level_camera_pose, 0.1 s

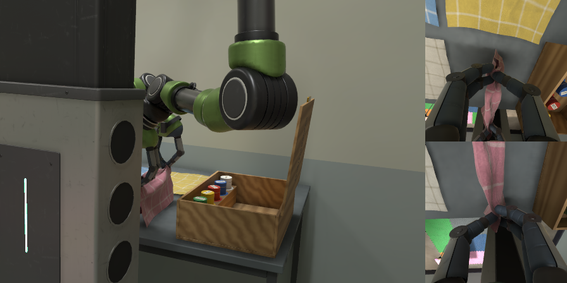R -170 283 953, 2 100 0, 97 -2 -26, 0, tips 0 -5 141, 12 6 144, -12 6 144. L -122 283 1137, 3 100 -1, 97 -3 -25, 0, tips 0 2 141, 12 -12 144, -12 -10 144. Base. Camera 1200, 1 18 98, 100 -5 0
R457571488502600500597498474000t500500500i500500500m500500500 L470571534503600499597497475000t500500500i500500500m500500500 B500500500

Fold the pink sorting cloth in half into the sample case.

R459564488504600499596496474000t500515492i500486494m500487494 L472564534505600498596495473000t500486491i500515494m500511495
